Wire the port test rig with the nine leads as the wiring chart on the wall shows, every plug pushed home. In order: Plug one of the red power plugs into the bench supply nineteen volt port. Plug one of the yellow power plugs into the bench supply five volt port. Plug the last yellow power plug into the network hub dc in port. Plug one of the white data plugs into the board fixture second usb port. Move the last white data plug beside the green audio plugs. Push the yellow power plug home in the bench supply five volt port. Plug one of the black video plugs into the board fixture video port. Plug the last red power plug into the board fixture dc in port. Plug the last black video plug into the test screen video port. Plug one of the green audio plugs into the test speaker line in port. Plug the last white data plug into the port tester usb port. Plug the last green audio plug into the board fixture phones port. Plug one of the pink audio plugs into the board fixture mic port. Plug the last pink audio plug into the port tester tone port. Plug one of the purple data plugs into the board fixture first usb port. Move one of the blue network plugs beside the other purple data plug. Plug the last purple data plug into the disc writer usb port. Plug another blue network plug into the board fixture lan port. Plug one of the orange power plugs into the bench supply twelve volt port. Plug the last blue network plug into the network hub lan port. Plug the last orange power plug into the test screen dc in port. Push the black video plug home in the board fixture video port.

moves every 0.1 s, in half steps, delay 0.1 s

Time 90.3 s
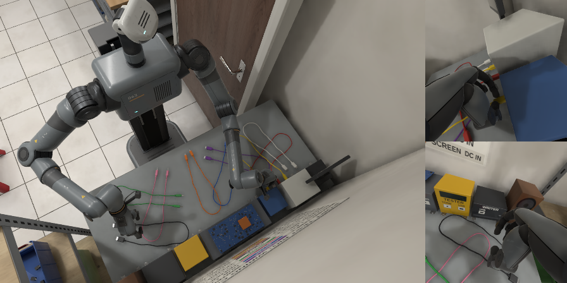C568 R447799273523597512514509401013t517526608i526567609m506544575r487540567e352759331 L588825321508598481423494436000t515466609i525445609m506455564r486457556e536780399

L508498473
L507498471
L506498472
hold
L502500479
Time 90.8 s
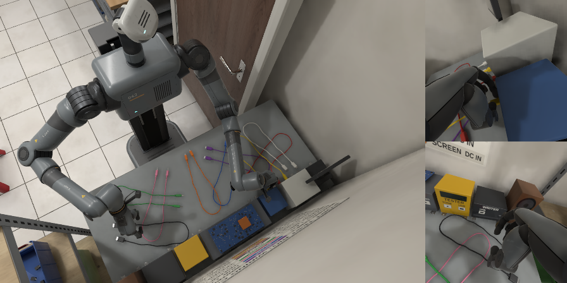C568 R447798274523597512514508401013t517526608i526567609m506544575r487540567e352759331 L589825319508598481424494436000t509464607i525445610m506455564r486457556e537778396

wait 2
L499500485t507486493i499514491
L498500489t500501500i500501500
L498500493i500499500
L496502500499500502500t500502500i500499500
R501500498 L491506513495488502500t500503500i500498499
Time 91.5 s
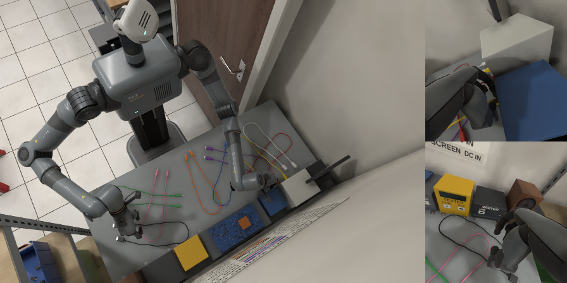C568 R447799273523597512514509401013t517526608i526567609m506544575r487540567e352759332 L589824318508598480423494436000t510464607i525443610m506455564r486457556e537778396

L487508523490476505500t500504500i500498499
R503498503 L485508527487472506500t503506500i501494499m500501504r500501504
R504500501 L488508525487474506500t505504500m500500506r500503506
L494506515492484503500t505502501i500497500m500500506r500502507
L499502504498494499500t504500501m500500506r500501506
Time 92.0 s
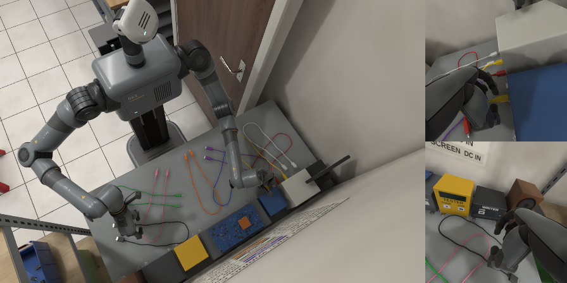C568 R447799273523597512514509401013t517526608i526567609m506544575r487540567e353759331 L586826323509596473437484424007t512470607i525437609m506456567r487459559e533782400

Lt503500501m500501505r500500504
R497500501 L499500497t502500500m500501504r500500503
hold
L498500499t501497500i500503500
L498500499t501495500i500505500
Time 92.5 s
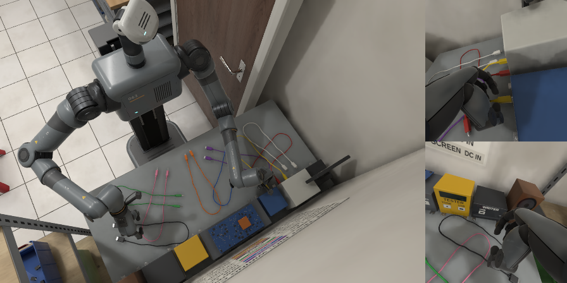C568 R448799273523597512514509401013t517526608i526567609m506544575r487540567e352759331 L586827324510596472439484422007t517470608i525437609m506456574r487460566e533782400

L496500499i499506500
Lt500497500i499506500
Lt500503500i500506500
R498500499 L500500500t500500499i500503498
Lt501494496i499507495m500500498r500500498
